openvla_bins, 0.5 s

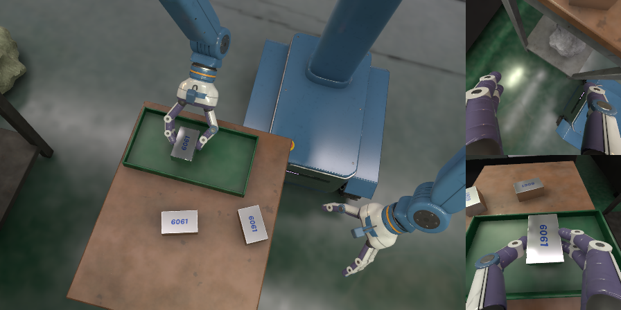R -108 -35 887, -25 93 28, -96 -27 1, 43, tips 0 -30 145, 12 31 146, -12 31 146. L 243 191 854, -49 41 77, -28 -91 31, 126, tips 0 75 145, 12 -74 147, -12 -74 147. Camera 864, 8 -38 -92

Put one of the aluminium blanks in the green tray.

126 134 144 128 128 128 58 128 128 128 128 128 128 128 128 128 128 128 128 128 128 128 255 128 128 128 128 128 128 128 128 128
